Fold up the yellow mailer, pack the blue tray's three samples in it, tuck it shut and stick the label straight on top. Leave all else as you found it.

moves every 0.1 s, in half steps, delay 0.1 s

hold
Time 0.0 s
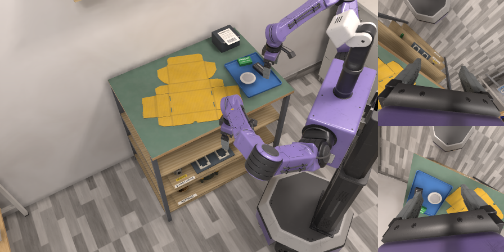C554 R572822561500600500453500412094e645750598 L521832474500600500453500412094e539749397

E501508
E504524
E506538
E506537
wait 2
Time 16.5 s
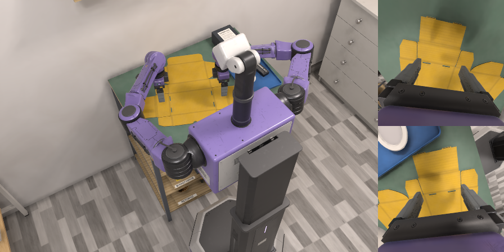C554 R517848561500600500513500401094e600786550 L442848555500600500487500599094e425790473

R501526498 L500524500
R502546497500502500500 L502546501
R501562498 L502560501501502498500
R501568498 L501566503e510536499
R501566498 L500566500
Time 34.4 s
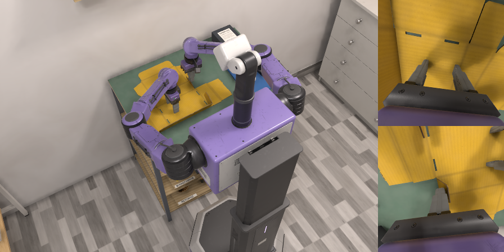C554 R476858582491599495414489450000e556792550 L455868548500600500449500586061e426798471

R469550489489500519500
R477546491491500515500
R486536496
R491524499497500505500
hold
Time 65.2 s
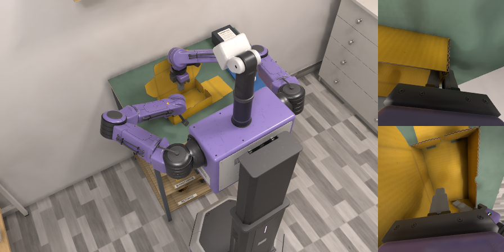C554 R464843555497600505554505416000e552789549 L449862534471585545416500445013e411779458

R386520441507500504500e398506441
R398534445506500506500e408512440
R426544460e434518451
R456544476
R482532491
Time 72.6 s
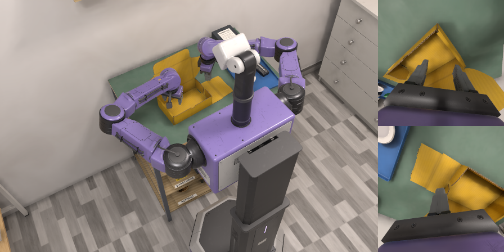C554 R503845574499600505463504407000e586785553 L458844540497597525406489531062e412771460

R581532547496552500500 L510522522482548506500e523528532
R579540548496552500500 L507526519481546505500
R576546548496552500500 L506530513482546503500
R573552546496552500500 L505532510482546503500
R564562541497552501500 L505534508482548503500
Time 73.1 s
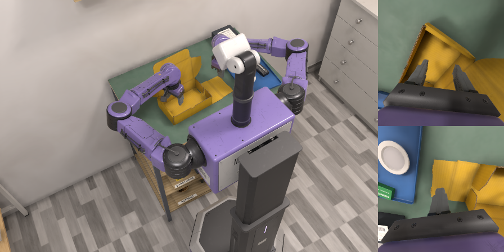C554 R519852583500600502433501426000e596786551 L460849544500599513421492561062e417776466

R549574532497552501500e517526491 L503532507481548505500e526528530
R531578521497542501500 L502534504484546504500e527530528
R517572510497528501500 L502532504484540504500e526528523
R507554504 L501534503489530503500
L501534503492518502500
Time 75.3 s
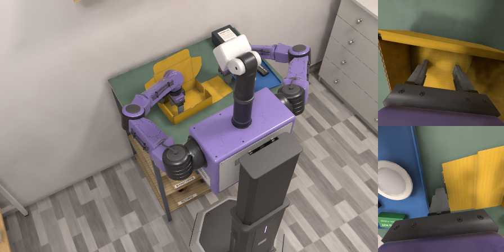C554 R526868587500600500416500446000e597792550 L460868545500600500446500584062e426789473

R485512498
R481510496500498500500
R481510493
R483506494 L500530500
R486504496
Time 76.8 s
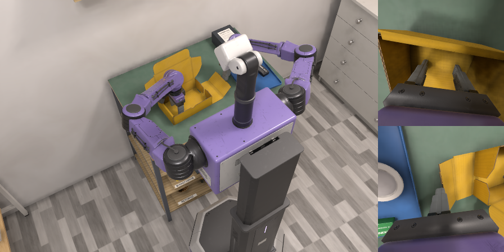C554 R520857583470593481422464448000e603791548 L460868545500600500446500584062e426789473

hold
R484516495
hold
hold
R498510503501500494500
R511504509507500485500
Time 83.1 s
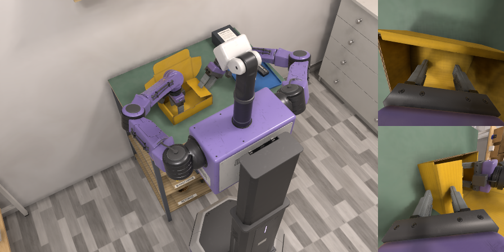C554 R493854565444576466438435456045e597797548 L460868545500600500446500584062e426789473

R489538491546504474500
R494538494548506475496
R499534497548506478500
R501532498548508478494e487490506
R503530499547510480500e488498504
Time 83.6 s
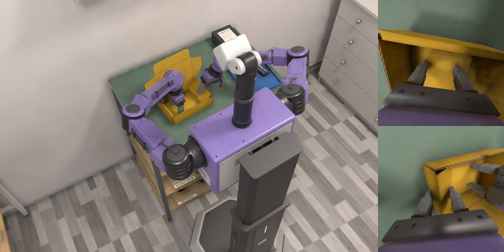C554 R492859563457590496427463442036e596793550 L460868545500600500446500584062e426789473

R504530498548512482490
R507528500548512487500
R507526497546512490490
R512522500545514492472
R513518498542514493500 L500522500
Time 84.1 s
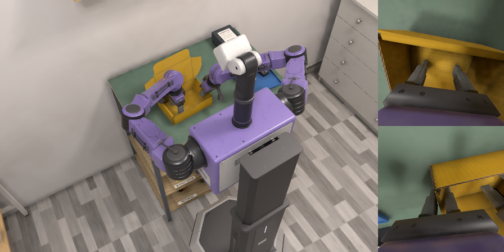C554 R494862564467590528420489441018e594793550 L460868545500600500446500584062e426789473

R510516495530510497500 L500486500502500501500
L499444502503500502500e485468491
L499400502505498503500e479444488
Re499510497 L503370507507498504460e482432491
L518376520505498503460e504436505
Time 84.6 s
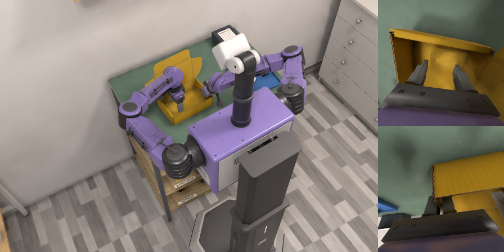C554 R495862563470584545417499445013e592794551 L460857545499600502446497584045e423782472

R504518498499500497500 L536398545504498505460e536450529
L560432571504500505478e569470551
L578462592504500505500e600494567
L592486600505500503500e621508571
L599502599505498503500e637522567
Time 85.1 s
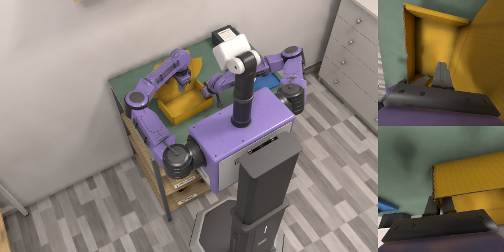C554 R495862563470584545417500445012e592795551 L471842558496600505445493583000e436776481

L600520591505498503500e648528557
L595536579507500504500e647538542
L572546555
L541544532
L515532514
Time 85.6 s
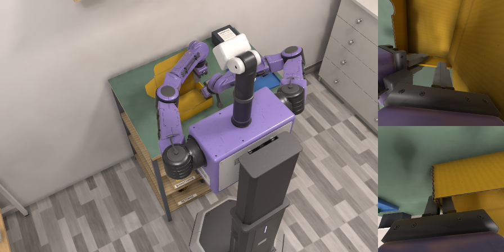C554 R495862563470584545417500445012e592795551 L488847572494599508445490583000e462783489

hold
hold
hold
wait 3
L502502501
L503502499
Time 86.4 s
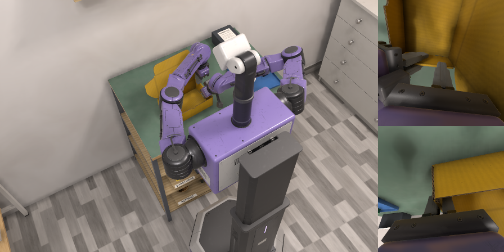C554 R495862563471584545417500445012e592795551 L488850572494599509445489583000e463784489

L503500499
hold
hold
hold
R503516499498500499509 L501512503
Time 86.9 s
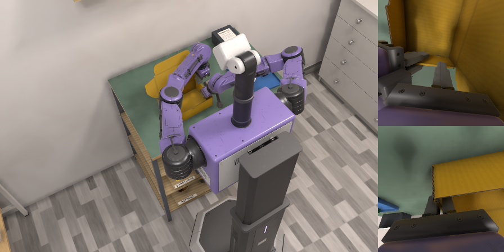C554 R495862563471584545417500445012e592795551 L489849572494599509445489583000e462783489

R503518499 L501522503
R502520501 L501528503
R502518501 L500526500
R502520501 L500526500
R502522501 L500528500
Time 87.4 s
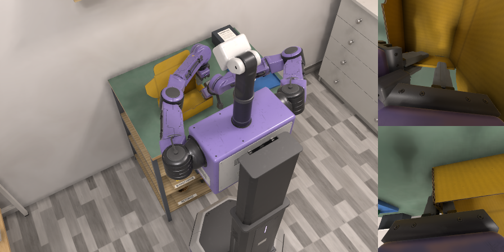C554 R496864563471584545416500445014e592795550 L489851572493599510445488583000e463784489

R502522501
L502526501
hold
hold
hold
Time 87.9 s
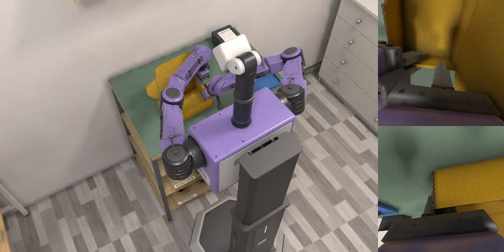C554 R496865563471584545417500445014e591796550 L489852572493599510445488583000e463785489

hold
hold
hold
R500500504498500499514 L502528501
R502488501 L502530501
R509462489 L502532501498500499500
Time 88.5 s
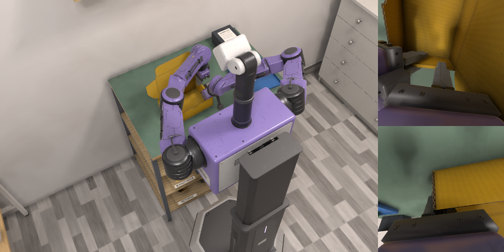C554 R496866562471584545417500445018e591796550 L489852572493599510445488583000e463785489

R520432475e529476499 L500526500
R530408458 L500504500
R536392452 L499476497
R542386462 L490444478497500498500e444462492
R550390479498500499500 L474414454
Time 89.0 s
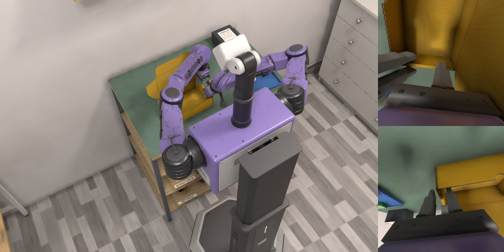C554 R500851556471585544417500445028e598789550 L489851572494599509445489583000e461783489

R574412501493502496500e583460471 L450408428497500498500
R600438521488502493500 L430422415497500498500e368446455
R622460534479506488500 L413442412495500497500
R633472543473508483540 L403458413495500497500
R636474542469508481540 L398462413493500496500e386468426
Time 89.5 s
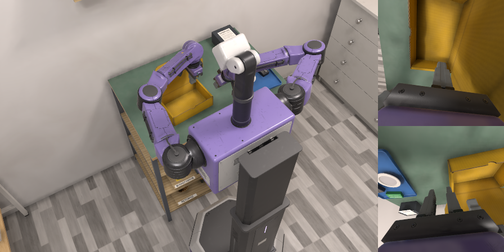C554 R515836557473587541416500446028e613783544 L479837560495600508445491583000e441773483

R636474542467508480540 L395466411492500498530e394478420
R634474541467508480528 L395466411
R636474542467510480500 L395466411494500499500
R636474542466510482500 L396468414495500497500e419482406
R636474542466510482500 L394468412493500496500e425490403
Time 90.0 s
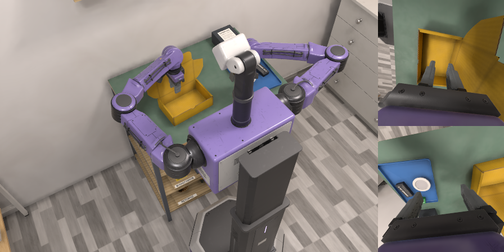C554 R541831565487596523413499451094e629779531 L459829543497600505445494583030e420768468

R636472542466510482500 L395468411e433492401
R630474541469508481500 L395466411494500499500e442492399
R596482530478506487500 L397466412494500499500e450490397
L401468417494500499500e459496402
R522496506 L427478439
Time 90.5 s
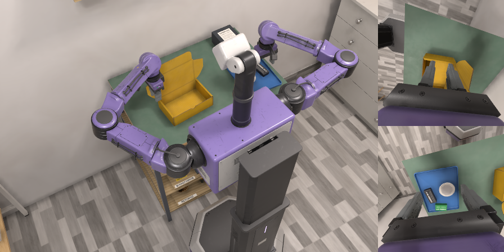C554 R568826573499600501410500456094e636779523 L437822524499600502445498583030e405766444

L456488464
hold
hold
hold
hold
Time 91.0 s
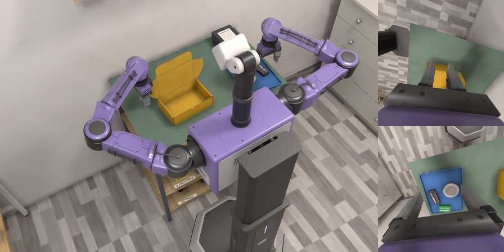C554 R569826574500600500410500457094e636779523 L430820518499600500445499583030e403766439

hold
hold
R499498497 L499498497
R500498496
hold
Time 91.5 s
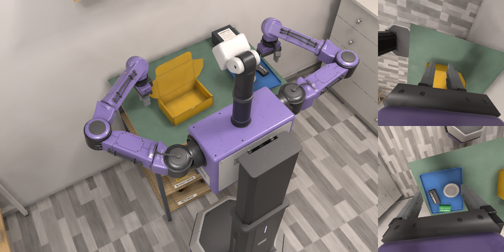C554 R569826574500600500410500457094e636779523 L430820518499600500445499583030e403766439

hold
L499500497
hold
hold
R502524527500496500469
R505546557500492500500
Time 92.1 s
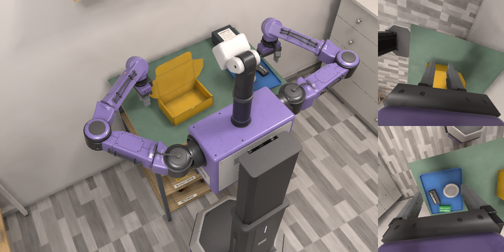C554 R569825573500600500410500457094e636779523 L430820518499600500445499583030e403766438

R507568581500488500500
R508574591500486500500
R509576594500484500500
R510576592501484498500
R510574592503484499500
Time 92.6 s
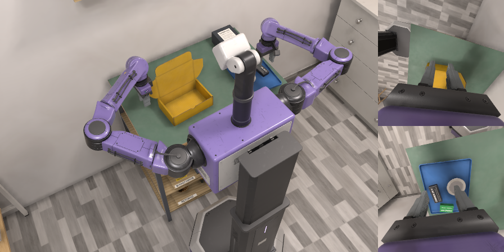C554 R570838589500600499414500449063e629780531 L430820518499600500445499583030e403766438

R508572587503486499500
R507552565502490501500
hold
R502510515
hold
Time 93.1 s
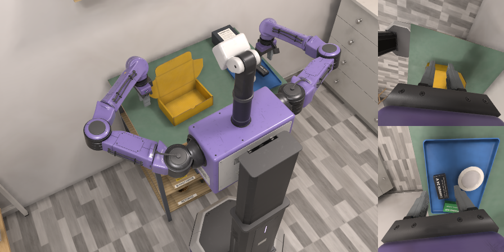C554 R571849602500600499418500443063e623781537 L430820518499600500445499583030e403766438

hold
hold
R492524509500500500497
R487546518
R483568520500500500497e471522520
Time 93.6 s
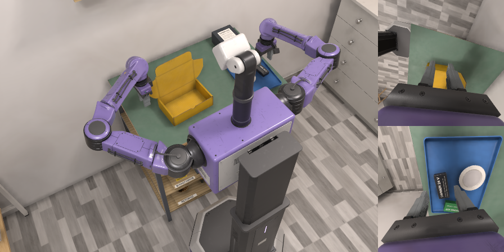C554 R571850603500600500418500443060e621782538 L430820518499600500445499583030e403766438

R487576518e474528517
R492572509501500498497
R498560503
R500546500502500501497
R500534500502500501500
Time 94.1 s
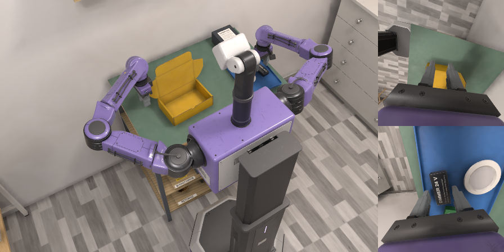C554 R569863606501600499418500443054e617786541 L430820518499600500445499583030e403765438

hold
R500510500
hold
R500500500500500500497
hold
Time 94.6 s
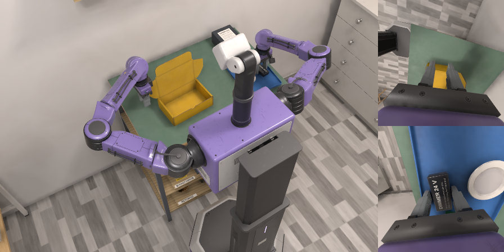C554 R569868606500600500418500443047e617787541 L430820518499600500445499583030e403766438

R500500500500500500497
hold
R500500500500500500497
hold
R500498500500500500497
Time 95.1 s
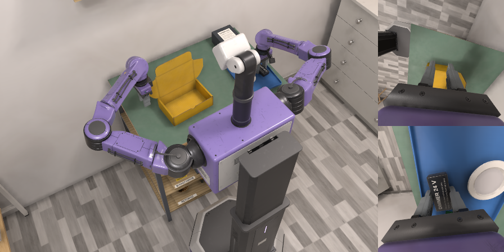C554 R569868606500600500418500443042e617787541 L430820518499600500445499583030e403766438

hold
R498498499500500500497
hold
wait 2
R500456500
R497412498
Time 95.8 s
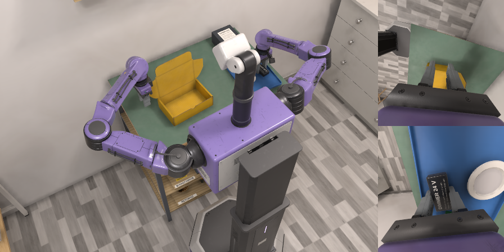C554 R569867606500600500418500443039e617787541 L430820518499600500445499583030e403766438

R483376490
R464372478
R433394460
R408424447e484484511
R387458436e472494518
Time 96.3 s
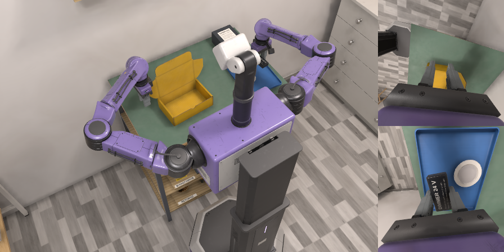C554 R563846602500600500418500443039e619781540 L430820518499600500445499583030e403766438

R378482431e461502526
R375498429498502499500
R373502428
R373504428
R373504428e432500531
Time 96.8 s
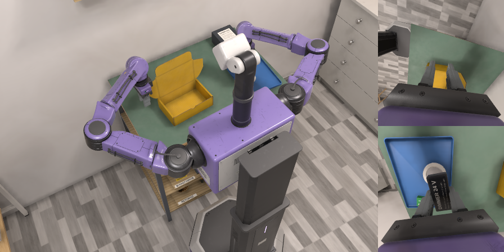C554 R539843589501600500417501444039e609781546 L430820518499600500445499583030e403766438

R374504426e422502532
R374504426e420504529
R373504428e408500528
R373506428e402502523
R372506430501502503500e397498520 L500500500
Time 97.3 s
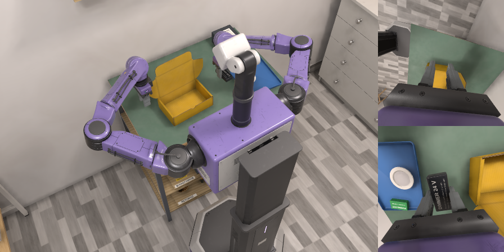C554 R514844574501600500417501444039e592781552 L430820518499600500445499583030e403766438

R371506431e394500513
R372508434e384500507
R371508436e379502499
R371508436500500500500e372506491
R377508437e379506483
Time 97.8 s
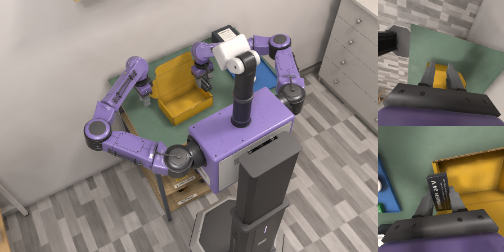C554 R488846561500600500417500444039e569781553 L430820518499600500445499583030e403766438

R410506455e412506484
R448502473e455504489
hold
hold
hold
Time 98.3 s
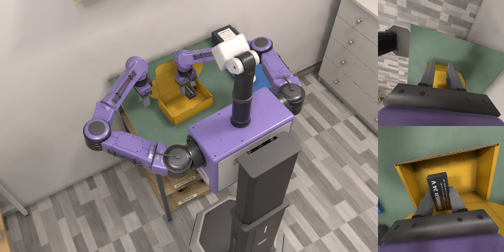C554 R474847554501600500417501444039e557782551 L429820518499600500445499583030e403766438

hold
hold
R500528500
R502556501
R502582501e491542495
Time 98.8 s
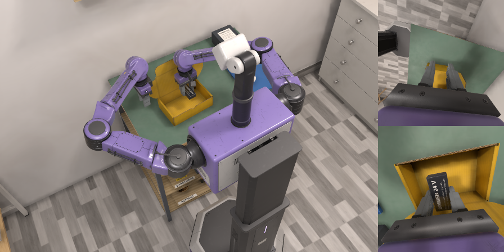C554 R474848554500600500417500444039e557783551 L430820518499600500445499583030e403766438

R500588500e492550493
R501578498
R501562498
R500544500
R502530501
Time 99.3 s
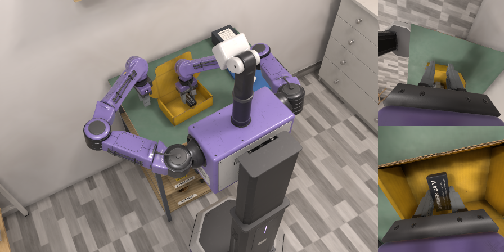C554 R474863554501600500417500444039e556790550 L430820518499600500445499583030e403765438

R500520500
R500514500500500500508
hold
R500504500
hold
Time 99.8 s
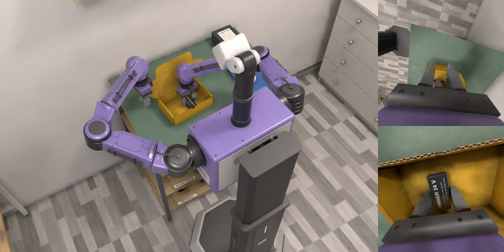C554 R474867554501600500417500444047e556792550 L430820518499600500445499583030e403765438

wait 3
R502500501
hold
hold
R503454499e510478506
R504408500e517458510
R518370509e535434516
R538366518e548432517
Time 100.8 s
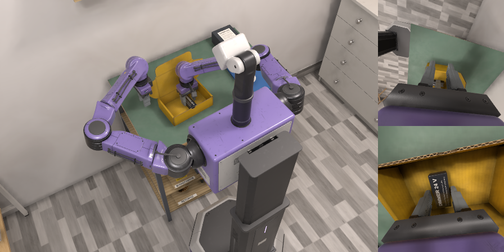C554 R475860555500600500417500444047e558787551 L430820518499600500445499583030e403765438

R571390534500494500500e573444518
R598418547498486499500e597460517
R621450559498480499500e618482510
R632472564498476499500e624494503
R638490562498474499500e627502495
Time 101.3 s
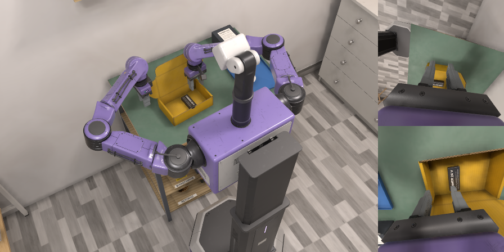C554 R490841562500600500421500439047e576780554 L430820518499600500445499583030e403766438

R639500561500472500540e626506485
R641510557499470497540e621514477
R642516555501470498536
R643522554499472497500
R642526551500472500500
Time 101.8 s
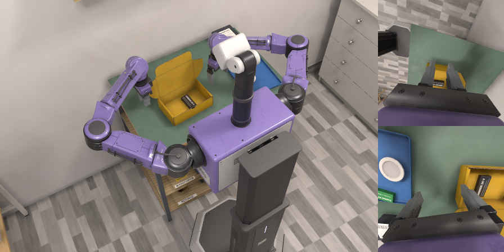C554 R518842574500600500434500424094e601781550 L430820518499600500445499583030e403765438

R640526550500472500500e598512454
R639526549500472500500
R639526549501472498500
R633526547499474497500
R599518534501480498500
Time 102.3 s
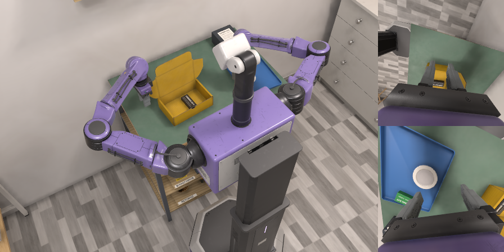C554 R542846583499600500448500414094e616783542 L430820518499600500445499583030e403765438

hold
hold
hold
R500500500
hold
